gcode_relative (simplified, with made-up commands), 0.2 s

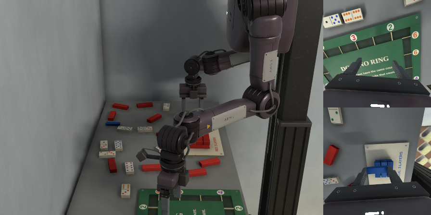R 236 -217 62, 0 0 -100, -100 -4 0, 59. L 322 439 76, 0 0 -100, -34 -94 0, 90. Base. Camera 330 1409 813, 2 -91 -41, -100 -2 0

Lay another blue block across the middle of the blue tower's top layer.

T1 G91 G1 X-16.7 Y11.3 Z-1.7 A-0.2 B-0.1 C-1.7 S49.0
